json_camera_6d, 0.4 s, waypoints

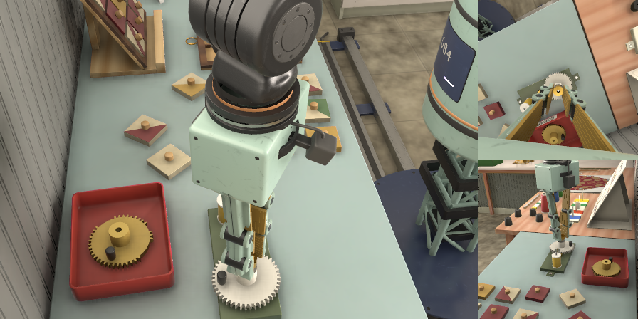R 10 116 724, -1 71 70, -42 64 -65, 25. Camera 673, 1 -71 -70
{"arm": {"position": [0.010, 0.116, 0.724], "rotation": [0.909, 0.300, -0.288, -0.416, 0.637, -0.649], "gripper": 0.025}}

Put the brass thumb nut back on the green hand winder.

{"arm": {"position": [0.010, 0.117, 0.726], "rotation": [0.455, 0.631, -0.629, -0.891, 0.315, -0.328], "gripper": 0.019}}
